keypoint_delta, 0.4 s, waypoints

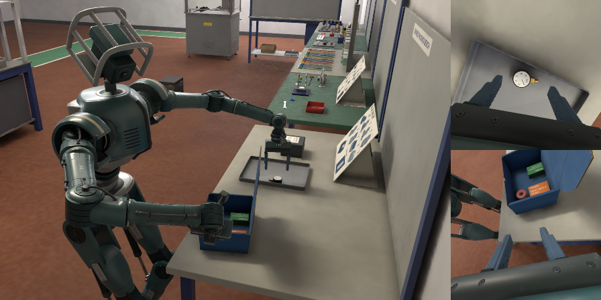R -29 727 970, -1 75 66, 99 10 -11, 50. L 240 822 1593, -1 98 -18, -100 0 8, 83. Base. Camera 903, 1 42 91, 100 -1 0

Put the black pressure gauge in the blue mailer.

L498559500500500499500500500 B500500500
